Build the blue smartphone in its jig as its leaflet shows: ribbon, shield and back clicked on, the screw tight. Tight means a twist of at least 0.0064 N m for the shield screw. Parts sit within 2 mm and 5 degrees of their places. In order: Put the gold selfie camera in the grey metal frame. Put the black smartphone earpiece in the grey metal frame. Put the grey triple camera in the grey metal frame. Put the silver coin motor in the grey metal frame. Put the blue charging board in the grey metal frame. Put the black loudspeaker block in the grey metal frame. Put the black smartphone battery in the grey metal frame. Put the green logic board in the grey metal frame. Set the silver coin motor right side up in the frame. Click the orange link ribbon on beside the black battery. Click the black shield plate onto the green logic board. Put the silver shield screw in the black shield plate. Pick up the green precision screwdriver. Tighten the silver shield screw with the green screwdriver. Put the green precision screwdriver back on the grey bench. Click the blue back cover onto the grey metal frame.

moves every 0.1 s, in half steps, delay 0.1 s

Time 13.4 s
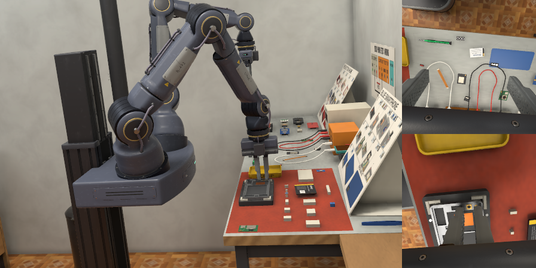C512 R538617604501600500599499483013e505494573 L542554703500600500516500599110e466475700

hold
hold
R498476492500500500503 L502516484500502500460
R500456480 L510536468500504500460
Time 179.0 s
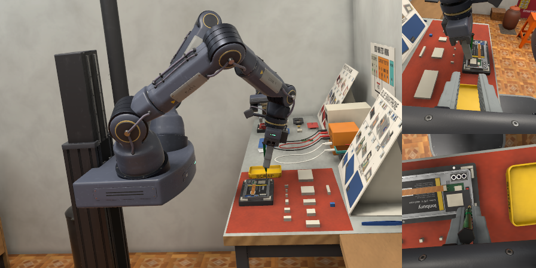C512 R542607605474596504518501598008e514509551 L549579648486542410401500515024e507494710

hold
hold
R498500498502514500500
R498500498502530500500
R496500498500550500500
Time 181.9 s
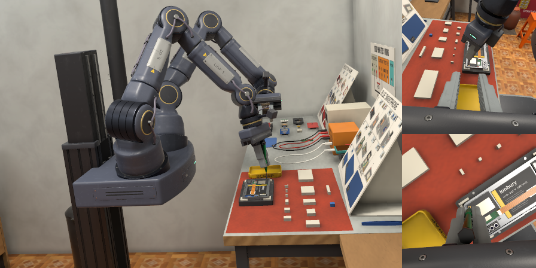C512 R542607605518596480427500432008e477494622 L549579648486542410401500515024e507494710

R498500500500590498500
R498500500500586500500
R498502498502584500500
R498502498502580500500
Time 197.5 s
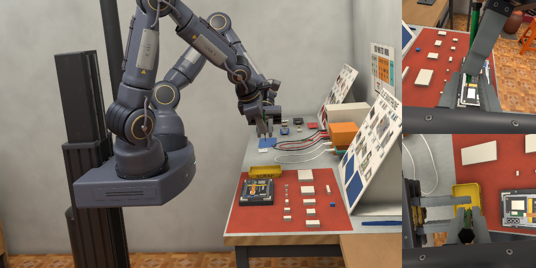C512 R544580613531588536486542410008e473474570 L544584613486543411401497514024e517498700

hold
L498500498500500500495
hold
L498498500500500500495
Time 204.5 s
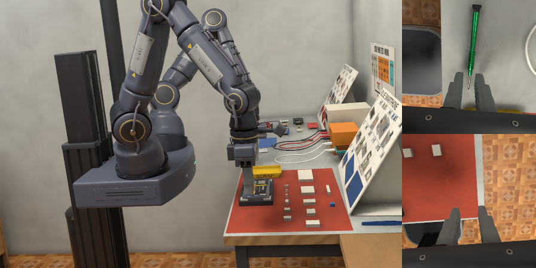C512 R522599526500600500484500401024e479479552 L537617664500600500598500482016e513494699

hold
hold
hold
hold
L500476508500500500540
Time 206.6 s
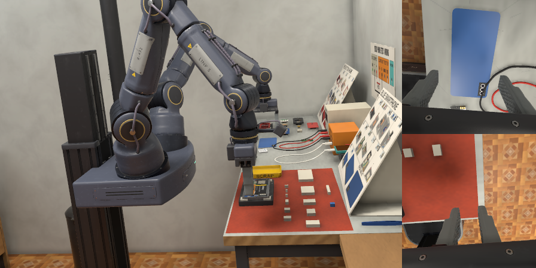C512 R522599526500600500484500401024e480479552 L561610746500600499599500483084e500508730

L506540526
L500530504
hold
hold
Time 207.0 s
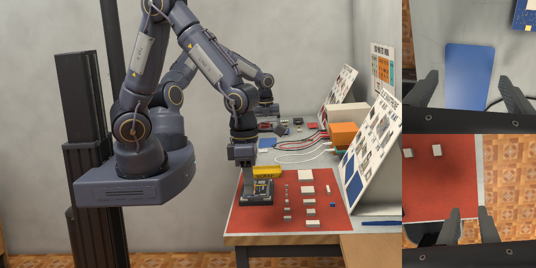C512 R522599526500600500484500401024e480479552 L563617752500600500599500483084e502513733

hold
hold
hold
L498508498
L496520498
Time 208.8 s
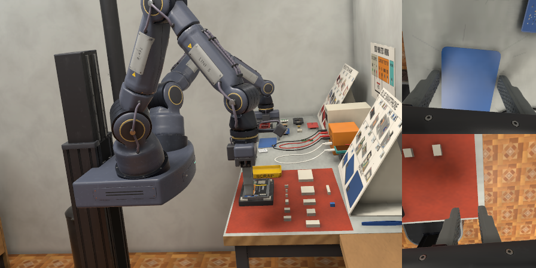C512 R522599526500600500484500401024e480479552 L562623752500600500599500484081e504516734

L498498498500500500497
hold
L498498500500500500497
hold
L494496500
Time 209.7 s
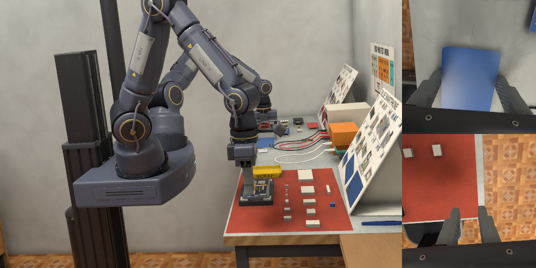C512 R522599526500600500484500401024e480479552 L558622752500600500599500484075e501513734

L476470502
L490472500
hold
hold
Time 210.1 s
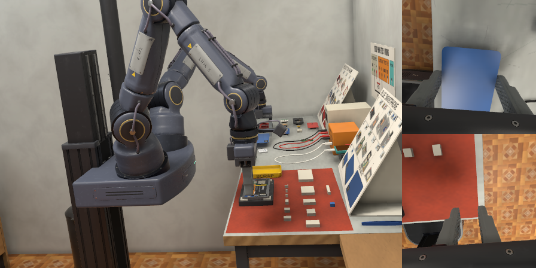C512 R522599526500600500484500401024e480479552 L555618753500600500599500484075e498510733

L498498498
L498496498
L498482498
L498458498
L496440480500490498500
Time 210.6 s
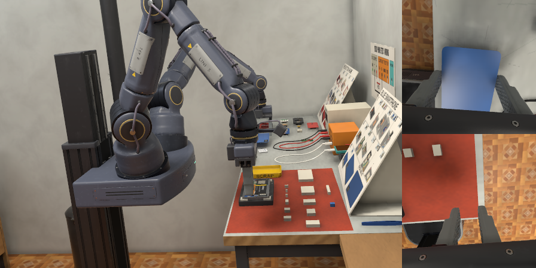C512 R522599526500600500484500401024e480479552 L555616753500600500599500484075e497507732

L492438448500474500500
L486450412500456500500
L482474388500444500500
L480492376500436500500
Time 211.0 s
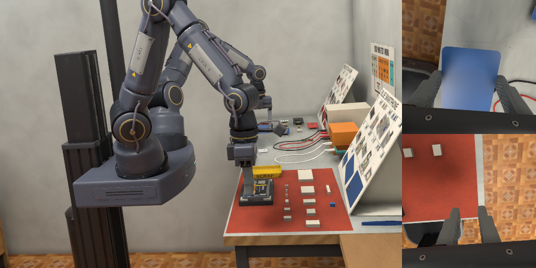C512 R522599526500600500484500401024e480479552 L553605740500600500600500507075e494496723

L480498376500434502500
L478498374500434500500e506472458
L478498372498432500500
L480498376498434500500
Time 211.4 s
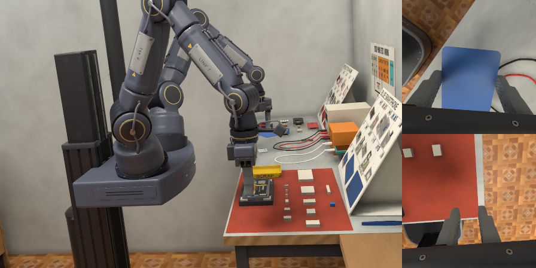C512 R522599526500600500484500401024e480479552 L549605714500600501586499551075e495489714

L480500372498432500500
L480500374500434500500
L480498374500434500500
L480498374498434500500
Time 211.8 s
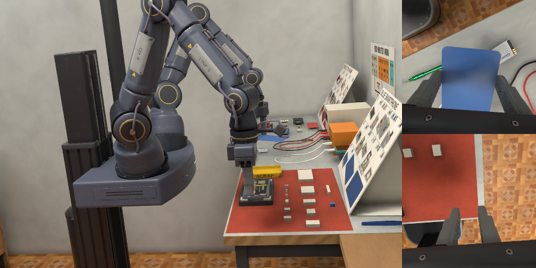C512 R522599526500600500484500401024e480479552 L546605692500600500558499581075e498486706

L480498372498432500500
L480498374498432500500
L480498376500434500500
L478500374500432500500
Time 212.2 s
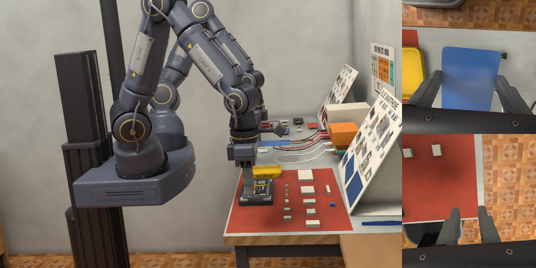C512 R522599526500600500484500401024e480479552 L542605662500600500509500600075e505484690

L480500372498432500500
L480498374498434500500
L480498374498434500500e514506410
L480498376498432500500
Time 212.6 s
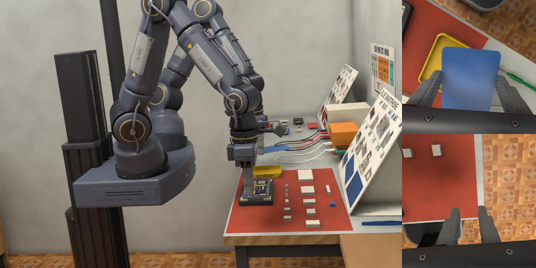C512 R522599526500600500484500401024e480479552 L538605639500600500468500595075e508483675

L480498378498434500500
L480498376500434500500
L480500376500434500500
L480500376498434498500
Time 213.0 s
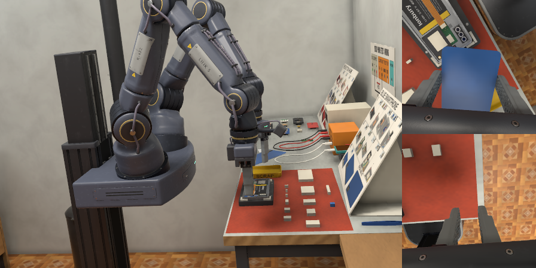C512 R522599526500600500484500401024e479479552 L534605610500600501423499564075e507486649

L480498378498434498500
L482512390498442500500e482532412
L486536410498454500500e494544420
L490554444500468500500e504546436
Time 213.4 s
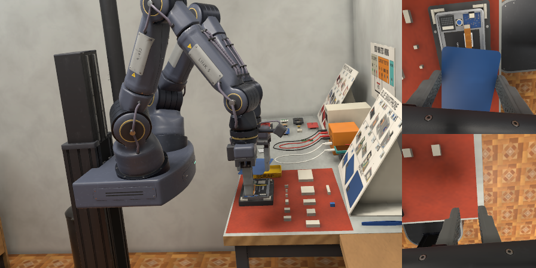C512 R522599526500600500484500401024e479479552 L530607586500600500403500526075e502493630

L496554476
L500536498
L500516504
hold
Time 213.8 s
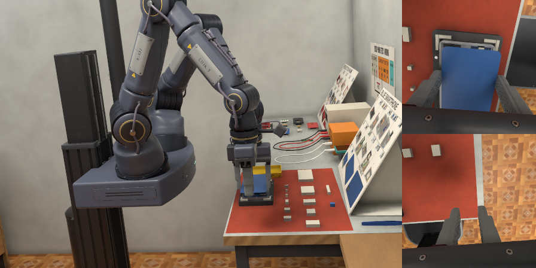C512 R522599526500600500484500401024e479479552 L529616580500600501401500516075e504498624

hold
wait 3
L498498504
hold
hold
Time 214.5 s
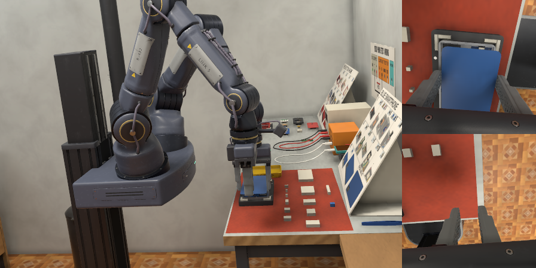C512 R522599526500600500484500401024e479479552 L529616580500600500401500516075e504498624

hold
L504502496
L506504492
L506504492500498500500
L502504496
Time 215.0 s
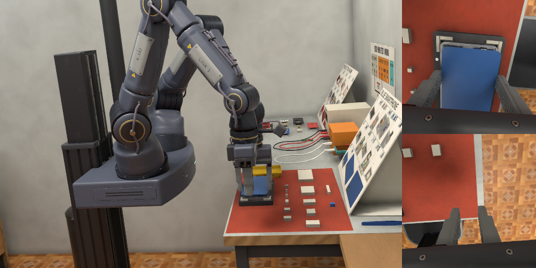C512 R522599526500600500484500401024e479479552 L530617579500600500401500516075e504499623

hold
hold
hold
L498498502500500498504
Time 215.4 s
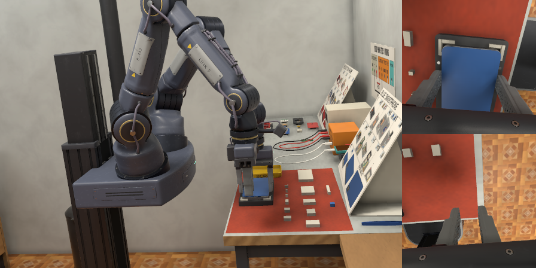C512 R522599526500600500484500401024e479479552 L530618579500600500401500515075e505500623

hold
hold
hold
hold
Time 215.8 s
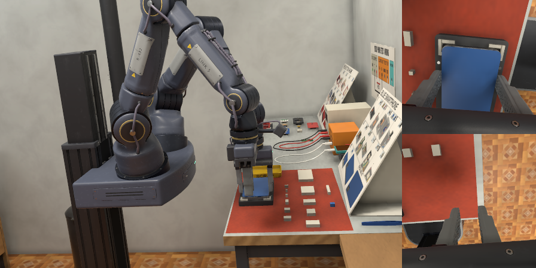C512 R522599526500600500484500401024e479479552 L530618579501600500401500515078e504499623

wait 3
L500494502
L500488504
L502488520
L504494538
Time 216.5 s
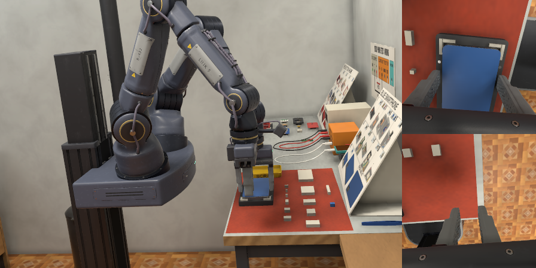C512 R522599526500600500484500401024e479479552 L530617579501600500401500515079e504499623

L506498548
L504500544
L502500530
hold
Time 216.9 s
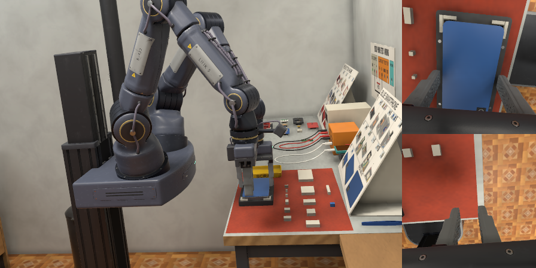C512 R522599526500600500484500401024e479479552 L531616587500600500401500515079e505496628

hold
L498498502500500500461
L498498502
hold
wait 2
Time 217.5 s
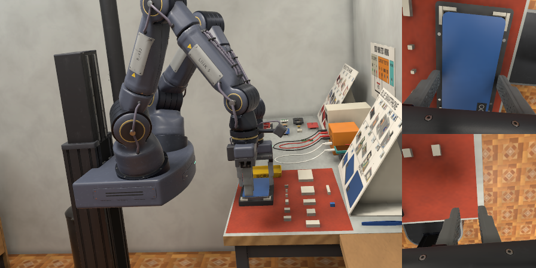C512 R522599526500600500484500401024e479479552 L532616588500600500401500515075e505495629

hold
hold
hold
hold
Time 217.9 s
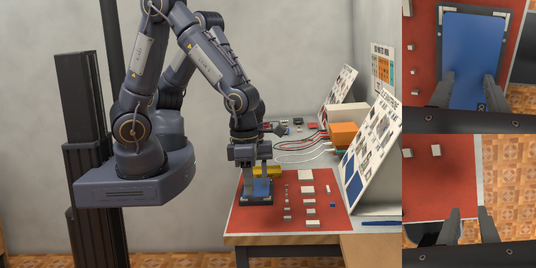C512 R522599526500600500484500401024e479479552 L532616588500600500401500515040e505495629

L500502502
L500506502
L500508502
L498506502
L498506502
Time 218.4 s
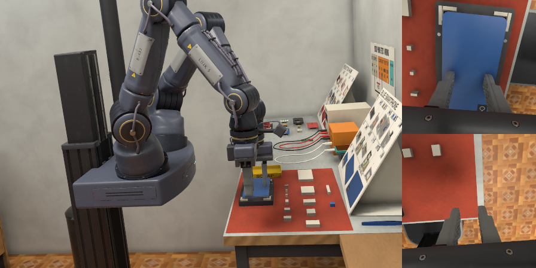C512 R522599526500600500484500401024e479479552 L532617588500600500401500515040e505496628

L498510502
hold
hold
hold
L498500502
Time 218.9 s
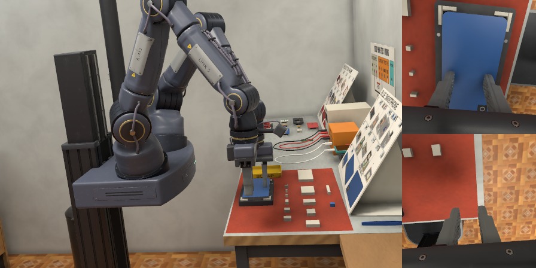C512 R522599526500600500484500401024e479479552 L532618588500600500401500515040e506496628

L498492502
L498484502
L498476502500500500540
L498462502
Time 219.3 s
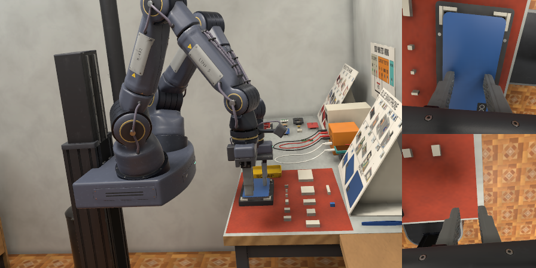C512 R522599526500600500484500401024e479479552 L532616588500600500401500515040e505496628

L498450498
L496430484
L494420470e480474520
L490418450
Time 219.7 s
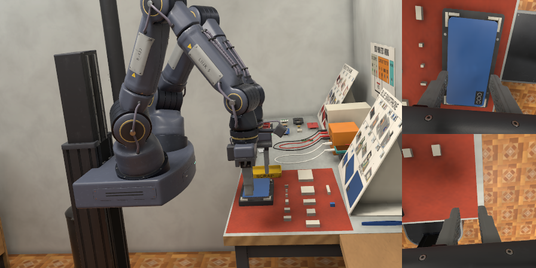C512 R522599526500600500484500401024e479479552 L531602585500600500401500515072e500489633

L490434442
L490450446
L492464462
L494482482
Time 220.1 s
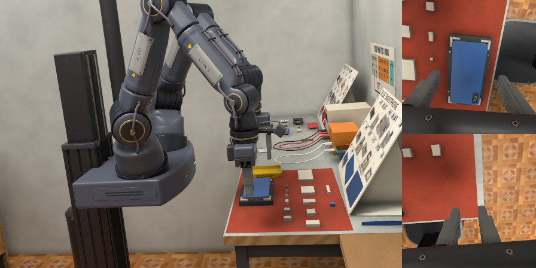C512 R522599526500600500484501401024e479479552 L530591575500600501401500515080e498489632

hold
hold
L500498502
hold
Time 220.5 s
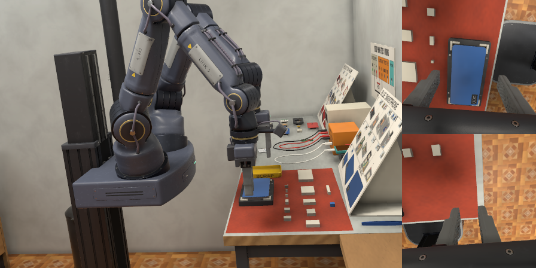C512 R522599526500600500484500401024e479479552 L529590573500600501401500515080e497489631

hold
hold
hold
hold
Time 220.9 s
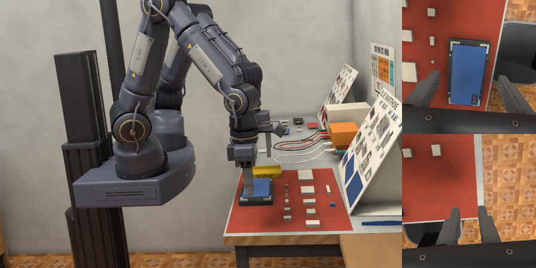C512 R522599526500600500484500401024e479479552 L529590573500600501401500515080e497489631

hold
hold
hold
hold
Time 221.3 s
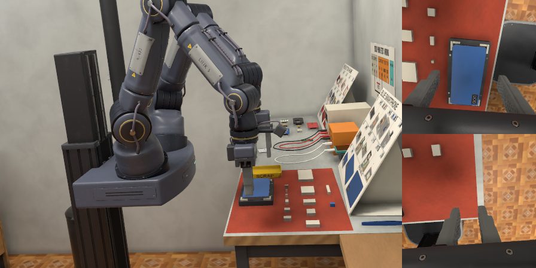C512 R522599526500600500484500401024e479479552 L529590573500600501401500515080e497489631

done
